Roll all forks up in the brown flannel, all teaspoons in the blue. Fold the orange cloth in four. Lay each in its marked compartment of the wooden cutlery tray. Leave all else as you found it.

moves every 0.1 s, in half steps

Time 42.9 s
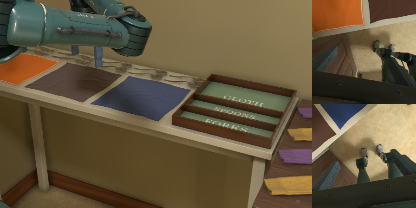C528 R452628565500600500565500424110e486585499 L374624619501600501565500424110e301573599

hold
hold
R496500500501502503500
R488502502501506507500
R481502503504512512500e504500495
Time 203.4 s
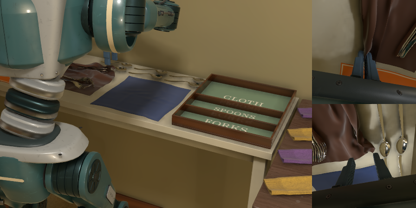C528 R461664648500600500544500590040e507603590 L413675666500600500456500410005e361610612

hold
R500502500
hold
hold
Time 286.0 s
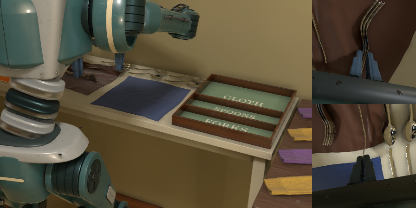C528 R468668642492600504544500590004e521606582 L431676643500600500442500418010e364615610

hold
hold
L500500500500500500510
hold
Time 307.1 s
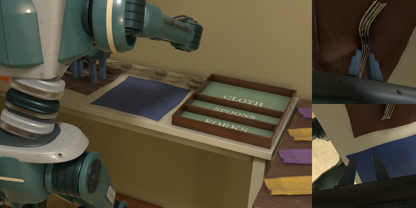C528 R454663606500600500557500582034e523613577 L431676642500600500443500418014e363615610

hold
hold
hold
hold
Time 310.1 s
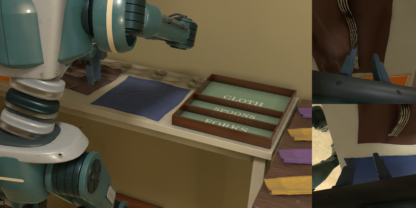C528 R449665609500600500530500595039e520613580 L418668643500600501424500435033e351610610

R483510510500464500500 L452502500498532499503
R485508511500464500500 L452502500498532499500
R485508511500466500500 L455502499500532500500
R485508511500468500500 L457502500500530500500
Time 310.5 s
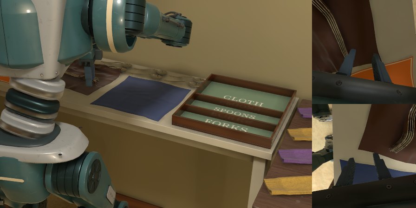C528 R446667611500600500503500600039e516612582 L408669643500600500410500456036e342608608

R485508509500472500500 L461502501500526500500
R488508508500476500500 L465502501500522500500
R489506506500478500500 L472502499500520500504
R494504504500484500500 L480500501500514500500
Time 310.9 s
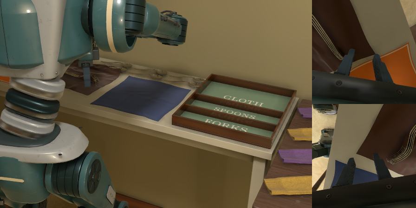C528 R443669613500600500487500599039e513612584 L401669643500600500404501470040e336607605

R497502503500492500500 L487500501499508502500
R497502501500496500500
L498500499
R500500500
hold
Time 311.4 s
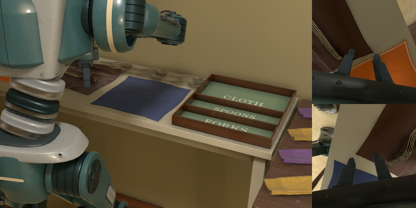C528 R443669613500600500482500598039e512612584 L399669643500600500403500474040e335607605

hold
R500504500 L499504502500502500500
R499510502 L497510501500504500500
R497516503500498500500 L496518500500506500500
R497520503 L495520502501506498497
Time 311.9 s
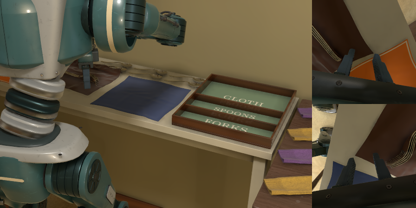C528 R443671613500600500482500598039e512612584 L399671643500600500403500477040e335607604

R497520501500498500500 L497520503501504498500
R498520499 L497520501500504500500
R500516500 L500516500
R502512501 L500512500
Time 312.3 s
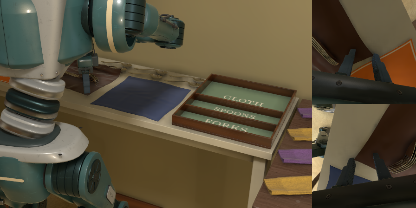C528 R442675613500600500481500598039e511614584 L398675643500600500402500479037e335609604

R500510500 L500510500
R500510500 L500510500
R500508500 L500508500
R500506500 L500506500
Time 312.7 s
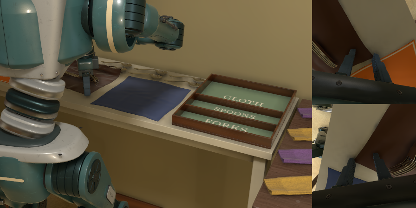C528 R442677614500600500481500598039e511615583 L398677644500600500402500479037e335610604

hold
R500500500500500500497
hold
hold
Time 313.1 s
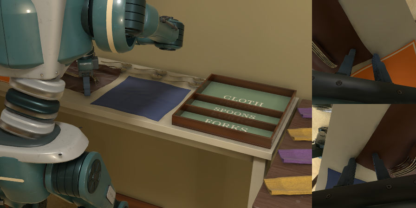C528 R442678613500600500481500598036e511615583 L398677644500600500402500479037e335610604

hold
hold
R498500504500500500497 L504502500500500500497
R499500508 L506502500
R499500508500500500497 L508502501500500500497
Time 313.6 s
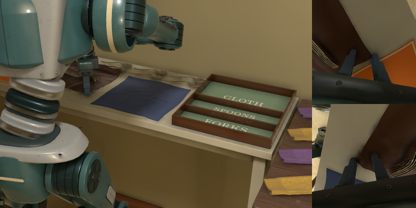C528 R442678615500600500481500598030e510615583 L399677644500600500402500479031e336610604

R499500508 L508502501
R497500507500500500497 L507502503500500500497
R497500507 L507502503
R499502508500500500497 L508502501500500500497
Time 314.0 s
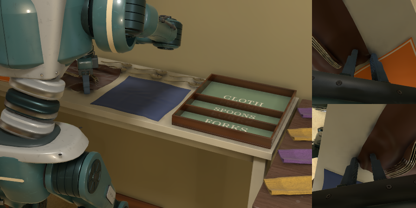C528 R442678616500600500481500598024e509615584 L401677644500600500402500479025e338610605

R499502508 L508502501
R499500508500500500497 L506502500498500499497
R499500508 L506502502
R500500504500500500497 L504502502500500500497
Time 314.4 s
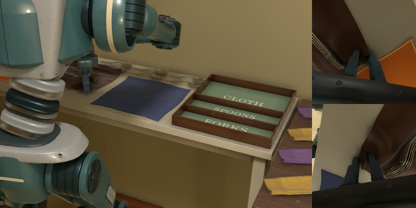C528 R441678618500600500481500598018e508615584 L402677644500600500402500479019e339610605

hold
R500502500500500500497 L500502500500500500497
hold
R500500500500500500497 L500502500500500500497
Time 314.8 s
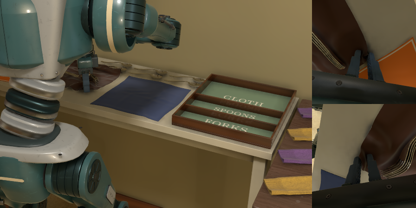C528 R441678618500600500481500598012e508615584 L403677644500600500402500479013e339610605

hold
R500500500500500500497 L500502500500500500497
hold
R500502500500500500497 L500502500500500500497
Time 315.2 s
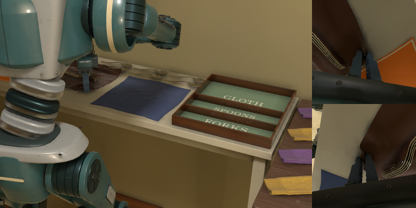C528 R441678618500600500481500598009e508615584 L403677644500600500402500479010e339610605

hold
R500500500500500500497
hold
hold
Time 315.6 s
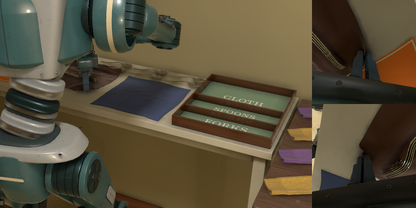C528 R441678618500600500481500598002e508615584 L403677644500600500402500479007e339610605

R500498500500500500507 L498500499
R500496500 L497496497
R499494497 L495494496
R500494496 L495494496
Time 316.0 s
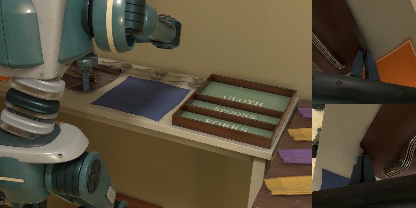C528 R441677617500600500481500598002e509615584 L402677644500600500402500479007e338610605

R500496496500498500500 L497496492
R500498496 L497498490500498500500
R499498493500498500500 L496498488500496500500
R499498491500498500500 L495498487500494500500
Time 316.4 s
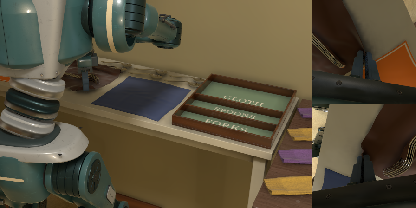C528 R441676616500600500480500598002e509614584 L401676642500600500402500478007e337610604

R499500491500496500500 L493500484500494500500e490492498
R499500491500496500500 L494500482500494500500e489494495
R500498489500496500500 L495498481500492500500
R500500489500494500500 L495498481500492500500
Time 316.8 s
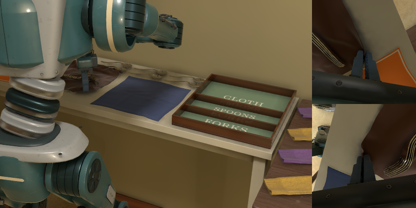C528 R441676614500600500477500597002e510614584 L400676637500600501404500472007e334609603

R499500491500494500500 L495500481499492502500
R499500491500496500500 L495500481497492501500
R499500491498496499500 L494500482498492499500
R499500491497496501500 L495500485500492500500
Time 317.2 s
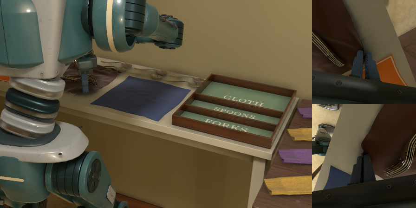C528 R441676612500600500473500596002e510614584 L399676634500600500406500466007e332609601

R500500494500496500500 L497500486500494500500
R502500494500496500500 L496500488500496500500
L497500492500496500500
R499500497 L498500495
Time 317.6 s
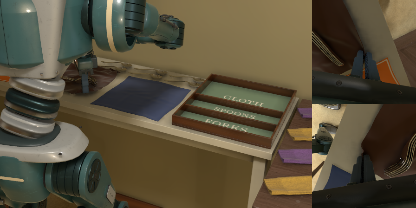C528 R441676611500600500471500596002e511614583 L398676631500600500407500463007e330610600

hold
hold
hold
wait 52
R500496500503502503500 L502498501499496497500
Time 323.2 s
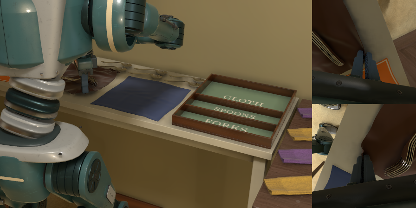C528 R441676611500600500471500596002e511614583 L398676631500600500407500463007e330610600

R502492501503508508500 L501494503497492492500
R503486503504514512500 L500488504492486488500
R502482505506518518500 L502484505491482485500
R504480506507522520500 L504484506489480485500
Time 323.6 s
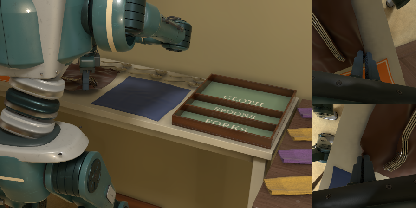C528 R442673611491600504480495598002e516615581 L398673632508600495412505454007e328609599

R506480507505524519500 L503484508487478484500
R506482507503524519500e532500481 L503486510487478484500
R503486508503522519500 L503486510488480487500
R504486510502520516500 L503486508489480489500
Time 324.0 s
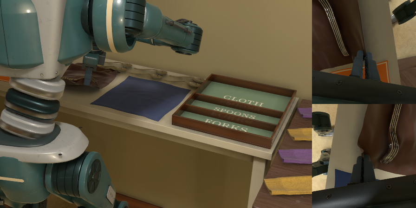C528 R443669613477597510501490599002e523616576 L399670634522597488422510438007e326609597

R506486511500520515500 L503488508487480490500
R506488511499520517500 L504490510487480490500
R506490511498520516500 L505490513486480492500
R507490514497520514500 L505490513487480495500
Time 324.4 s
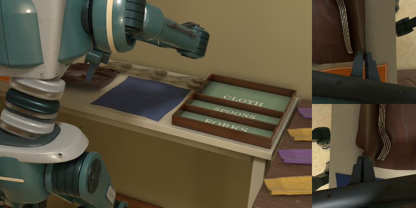C528 R444666616467593513518492598002e527617572 L400667636531593482434508425007e326610597

R507492514495520513500 L505492513488480497500
R508492516491522511500 L507494514487478501500
R510494517490522509500 L508496516486478503500
R511496520490524509500 L509496519486478503500
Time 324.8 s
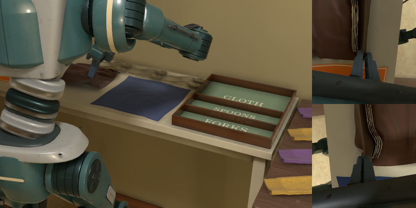C528 R446665620462591513534501594002e529617570 L402666640534591478447499415007e328610599

R509496519490522509500 L508496516488478504500
R508496516491518505500 L507498514490482504500
R506498511494512504500 L504500510492488503497
R502500505497506503500 L502500505497494501500
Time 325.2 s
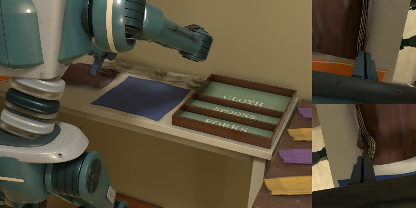C528 R448664623459590513544507589002e529618569 L403666642535590475457492410002e332610601

L500498500500498500500
L500500500
hold
hold
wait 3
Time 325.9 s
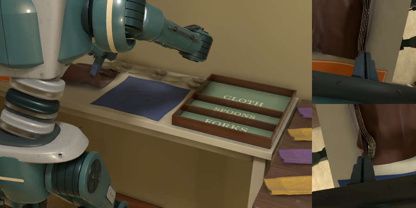C528 R448664623459590513545508589002e529618569 L403666643535590476458492410002e332610601

R501500503496504498500 L499500502498496504500
R502500505494508498500 L501502503498492506500
R502502505490514498500 L504504506494486508500e511492511
R503504508484518498500 L505506509492482514500
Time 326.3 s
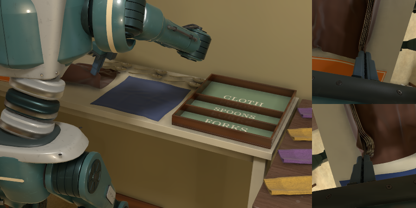C528 R448664624461592510552513584002e528618570 L404666644532591475466487407002e333610602

R504506510480522496500 L506506511492478519500
R504506510479526494500 L506508511492476520500
R504504510479526494500 L506508511492476520500
R504504510481524494500 L506508511494476521500
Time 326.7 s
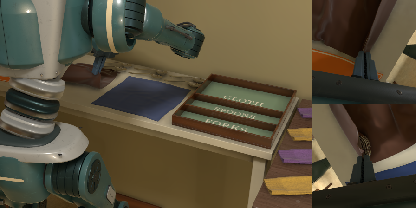C528 R449665626466594502567523570002e524617574 L405668646523594474486477404002e339609606

R503506508481522492500 L505508509496478520500
R504508506483520489500 L504510506498480521500
R503508508482520486500 L502510505499480523500
R503508508481520483500 L503510508500480526500
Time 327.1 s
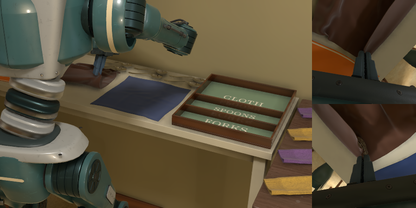C528 R450667628474596493579526555002e519617578 L406670647510596475506475403002e345608609

R504510506481520483500 L503512508502480527500
R504510506480518481500 L502514505502482527500
R502508505482516482500 L503512503503484525500
R502508505485514485500 L502510505502486522500
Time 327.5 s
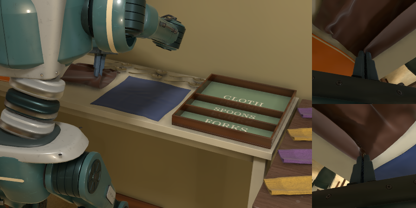C528 R450669629484597483588522542002e510615583 L407673648497597477521478405002e353608611

R502506505487510488500 L501508503501490518500
R501504503492506493500 L502506501502494512500
R500502500497504497500
hold
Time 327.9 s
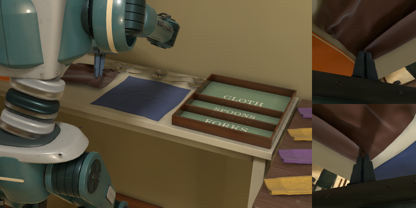C528 R450670630489597477592519535002e506614586 L407674649489597477528481406002e357608612

hold
hold
L500500500499500502500
R500502500497500501500 L500500500497500503500
R500504500492500503500 L500500500495500502500
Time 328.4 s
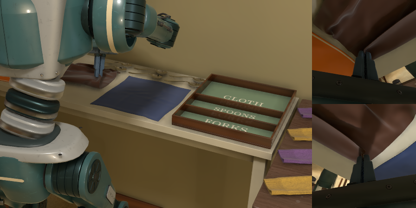C528 R450670630488596476591520535002e506614586 L407674649488596475529480406002e358608612

R502504501490500504500 L497502501490498504500
R502504501487500505500 L498502499486500507500
R502506501484500508500 L499502497484500508500
R502506501482500508500 L498502499484500508500
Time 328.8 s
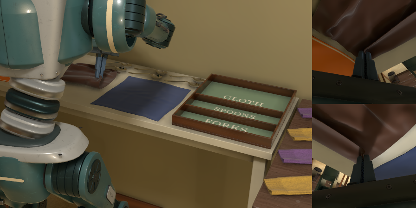C528 R451671630483592465590529532002e503614586 L407674648483592465530471409002e365608613

R502506501484500508500 L497504501485500509500
R502504501486500507500 L496502498485500509500
R503504499488500504500 L496502498489500506500
R503502499492500503500 L498502499494500504500
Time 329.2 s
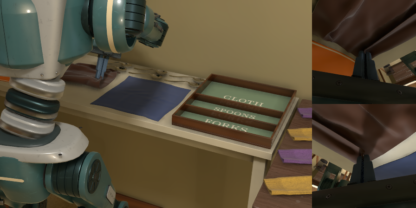C528 R451672630478587456589537529002e498614588 L406675648479587456532464412002e375608613

L498500499497500503500
hold
hold
hold
R502500501498500499510 L499500502500500500505
